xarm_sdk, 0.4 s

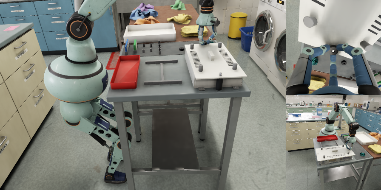R 581 43 77, 0 0 -100, -99 16 0, 21, tips 0 -19 146, 16 9 147, -16 9 147. Base. Camera 276 -1119 513, -3 84 -54, 100 -1 -7
arm.set_servo_cartesian([581.3, 43.1, 77.4, 179.9, -0.1, -99.3])
arm.set_gripper_position(127)
arm.move_thumb(0.0, -18.7, 146.1)
arm.move_index(16.2, 8.8, 146.5)
arm.move_middle(-16.2, 9.2, 146.9)
base.move(0.0, 0.0, 0.0)

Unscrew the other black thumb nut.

arm.set_servo_cartesian([581.3, 43.1, 78.2, 179.9, -0.1, -101.9])
arm.set_gripper_position(155)
arm.move_thumb(0.0, -22.0, 146.3)
arm.move_index(19.0, 10.5, 146.6)
arm.move_middle(-19.4, 11.0, 147.0)
base.move(0.1, 0.0, 0.0)
